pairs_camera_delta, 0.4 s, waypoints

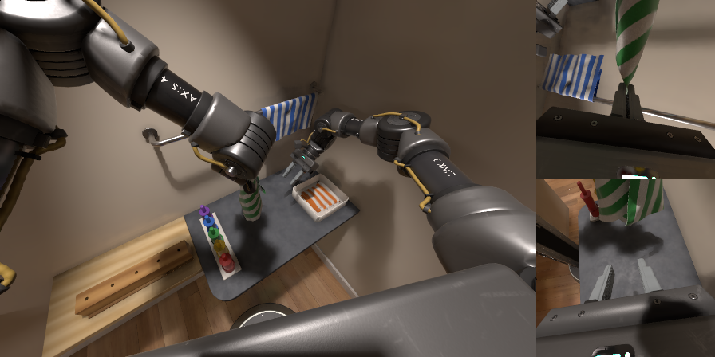R 88 0 748, -60 75 29, -53 -64 56, 40. L -81 -88 549, -9 -27 96, -99 8 -7, 2. Base. Head -11 49. Camera 772, 0 -66 -75

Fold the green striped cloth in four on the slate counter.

R: rotation rx=+0.2 ry=+0.4 rz=-0.1 | L: position x=+1 y=+0 z=-1 rotation rx=+0.0 ry=-0.4 rz=-0.2 grip=-1 | base forward=+0 left=+0 turn_left=+0.0
